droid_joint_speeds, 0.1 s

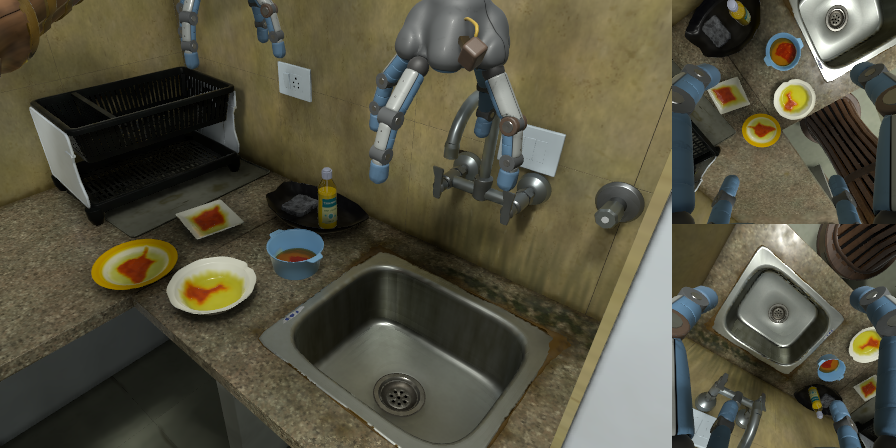R joints -45 100 81 108 78 98 33, 640 -293 1327, -2 4 -100, 11 99 4, 187, tips 0 -103 179, 103 0 179, 0 103 179, -103 0 179. L joints 45 110 -86 99 -68 88 -20, 682 173 1370, 1 -6 -100, 25 -97 5, 185, tips 0 104 180, 101 0 181, 0 -101 181, -101 0 181. Torso joints 502. Camera 125 -584 1589, 62 56 -55, 67 -74 0

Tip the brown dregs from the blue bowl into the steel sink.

[-0.28, -0.15, 0.20, 0.09, 0.22, -0.03, 0.53, 0.08, 0.000, 0.020, 0.008, -0.013, 0.000, 0.008, 0.000, -0.012, 0.008, 0.013, 0.000, 0.008, -0.04, 0.03, -0.02, -0.16, 0.04, -0.17, 0.61, 0.07, 0.000, -0.017, -0.006, -0.015, 0.000, -0.005, 0.000, 0.015, -0.005, 0.015, 0.000, -0.005, 0.000]
